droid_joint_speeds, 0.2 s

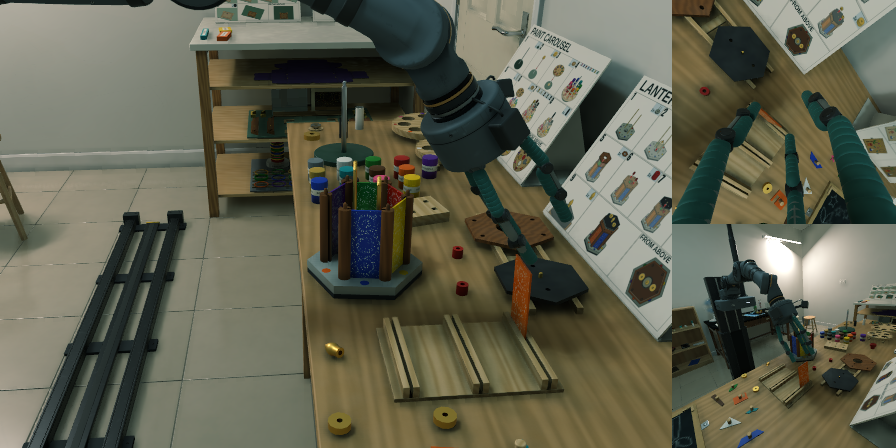R joints 10 -6 76 41 -4 34 74, 889 -67 987, 56 0 -83, 83 -1 56, 71. Torso joints 891. Base. Camera 564 -799 1360, 9 90 -43, 99 -10 0

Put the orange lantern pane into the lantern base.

[-0.04, 0.04, 0.13, -0.19, -0.02, 0.07, -0.01, 0.44, 0.000, 0.000, 0.000, 0.00]
